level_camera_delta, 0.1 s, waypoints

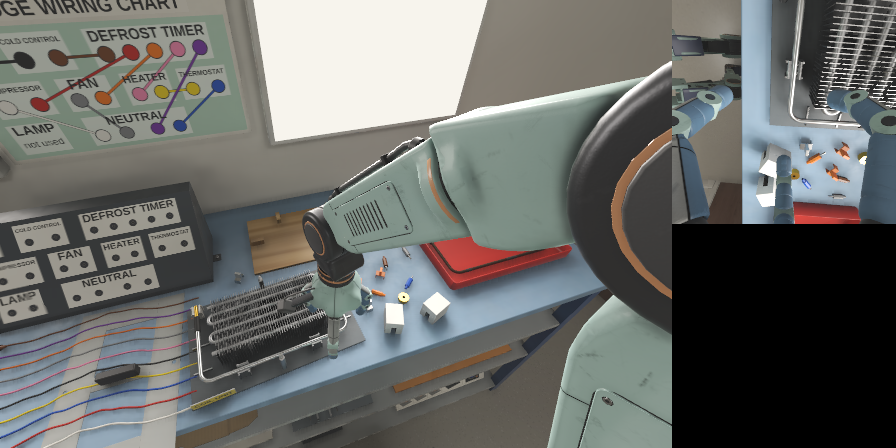R -1 535 290, -1 100 0, 6 1 100, 97, tips 0 -62 147, 47 27 147, -47 27 147. Base. Camera 633, 0 69 72, 100 0 0

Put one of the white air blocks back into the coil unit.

R593501530501534499480t500514500i492496500m507496500 B500500500
